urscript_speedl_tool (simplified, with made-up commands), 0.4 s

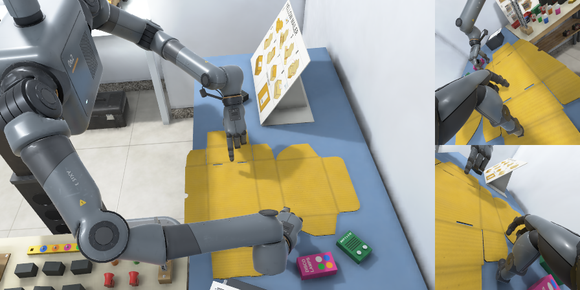R 112 917 520, 12 96 23, 46 -26 85, 37, tips 17 10 114, 27 83 116, 6 44 75, -13 40 67. L -20 880 831, 0 100 -1, -13 1 99, 63, tips 17 8 123, 28 -99 125, 6 -44 75, -13 -40 67. Base. Camera 932, -6 72 69, 100 8 0

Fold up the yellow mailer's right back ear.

right: speedl(in_tool([0.063, 0.069, 0.011, 0.00, 0.00, 0.00]), a=5)
right: rq_move(153)
right: set_thumb([-0.001, -0.003, 0.000])
right: set_index([0.000, 0.000, 0.000])
right: set_middle([0.000, 0.000, 0.000])
right: set_ring([0.000, 0.000, 0.000])
left: speedl(in_tool([0.000, 0.000, 0.000, 0.00, 0.00, 0.00]), a=5)
left: rq_move(88)
left: set_thumb([0.000, 0.000, 0.000])
left: set_index([0.000, 0.000, 0.000])
left: set_middle([0.000, 0.000, 0.000])
left: set_ring([0.000, 0.000, 0.000])
set_base([0.000, 0.000, 0.000])
